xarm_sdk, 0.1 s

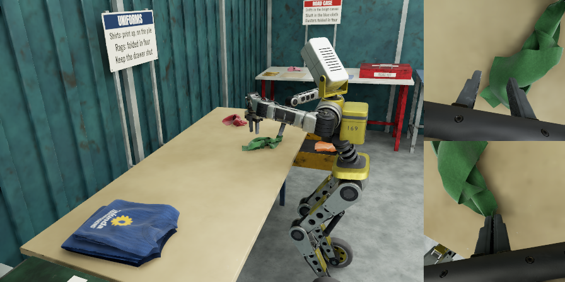R 341 -204 871, 21 44 -87, 45 -84 -32, 2. L 476 -116 908, -2 -5 -100, -86 50 -1, 40. Base. Camera -102 1711 1620, 40 -84 -37, -91 -41 -5
right.set_servo_cartesian([340.7, -203.8, 870.7, -159.9, -21.9, 20.3])
right.set_gripper_position(14)
left.set_servo_cartesian([476.3, -116.4, 907.9, -179.4, -2.8, -120.2])
left.set_gripper_position(313)
base.move(0.0, 0.0, 0.0)

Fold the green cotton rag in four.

right.set_servo_cartesian([340.9, -204.0, 870.7, -159.8, -21.9, 20.3])
right.set_gripper_position(8)
left.set_servo_cartesian([468.0, -132.6, 900.9, -181.6, -0.1, -119.7])
